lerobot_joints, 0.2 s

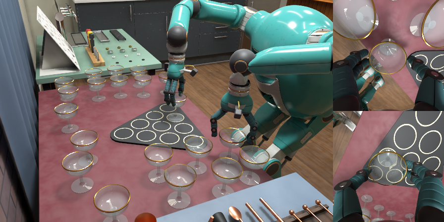R joints 134 31 -96 71 110 -77 20, 565 46 818, 0 2 -100, 71 70 2, 71, tips 0 -47 145, 12 41 146, -12 41 146. L joints 122 93 -93 111 -79 78 10, 486 332 813, -1 -1 -100, 84 -54 0, 88, tips 0 53 146, 12 -52 147, -12 -52 147. Torso joints 327. Base. Camera 908 927 1290, -29 -82 -49, -95 32 1
{"right_j1.pos": 133.9, "right_j2.pos": 30.8, "right_j3.pos": -96.4, "right_j4.pos": 70.7, "right_j5.pos": 110.4, "right_j6.pos": -76.8, "right_j7.pos": 20.0, "right_grip.pos": 57, "right_thumb_x.pos": 0.0, "right_thumb_y.pos": -47.3, "right_thumb_z.pos": 145.3, "right_index_x.pos": 11.5, "right_index_y.pos": 41.4, "right_index_z.pos": 146.4, "right_middle_x.pos": -11.5, "right_middle_y.pos": 40.9, "right_middle_z.pos": 146.4, "left_j1.pos": 121.9, "left_j2.pos": 93.1, "left_j3.pos": -93.5, "left_j4.pos": 110.9, "left_j5.pos": -78.8, "left_j6.pos": 78.1, "left_j7.pos": 9.8, "left_grip.pos": 70, "left_thumb_x.pos": 0.0, "left_thumb_y.pos": 52.9, "left_thumb_z.pos": 145.8, "left_index_x.pos": 11.5, "left_index_y.pos": -51.9, "left_index_z.pos": 146.9, "left_middle_x.pos": -11.5, "left_middle_y.pos": -51.9, "left_middle_z.pos": 146.9, "t1.pos": 326.8, "forward.pos": 0.0, "left.pos": 0.0, "turn_left.pos": 0.0}

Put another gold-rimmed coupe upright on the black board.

{"right_j1.pos": 133.9, "right_j2.pos": 30.8, "right_j3.pos": -96.4, "right_j4.pos": 70.7, "right_j5.pos": 110.4, "right_j6.pos": -76.8, "right_j7.pos": 20.0, "right_grip.pos": 58, "right_thumb_x.pos": 0.0, "right_thumb_y.pos": -48.8, "right_thumb_z.pos": 145.3, "right_index_x.pos": 11.5, "right_index_y.pos": 42.8, "right_index_z.pos": 146.4, "right_middle_x.pos": -11.5, "right_middle_y.pos": 42.4, "right_middle_z.pos": 146.4, "left_j1.pos": 121.8, "left_j2.pos": 93.1, "left_j3.pos": -93.5, "left_j4.pos": 110.9, "left_j5.pos": -78.8, "left_j6.pos": 78.0, "left_j7.pos": 9.8, "left_grip.pos": 53, "left_thumb_x.pos": 0.0, "left_thumb_y.pos": 42.5, "left_thumb_z.pos": 145.7, "left_index_x.pos": 11.5, "left_index_y.pos": -40.4, "left_index_z.pos": 146.9, "left_middle_x.pos": -11.5, "left_middle_y.pos": -40.4, "left_middle_z.pos": 146.9, "t1.pos": 326.8, "forward.pos": 0.0, "left.pos": 0.0, "turn_left.pos": 0.0}
